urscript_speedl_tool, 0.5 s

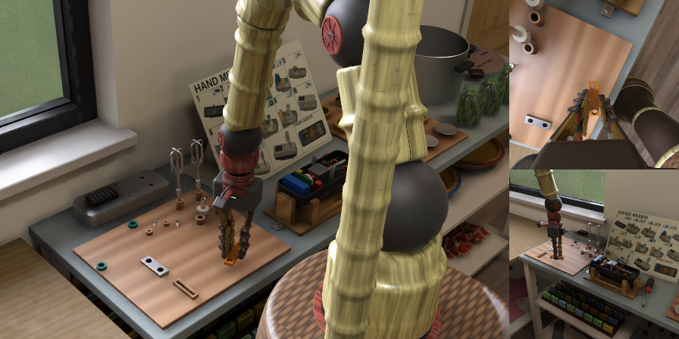R 3 976 1181, 0 100 0, 93 0 -36, 19. Base. Camera 1038, 2 55 84, 100 -5 0

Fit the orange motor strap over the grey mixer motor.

speedl(in_tool([0.188, 0.059, -0.109, 0.00, 0.01, -0.66]), a=5)
rq_move(237)
set_base([0.000, 0.000, 0.000])
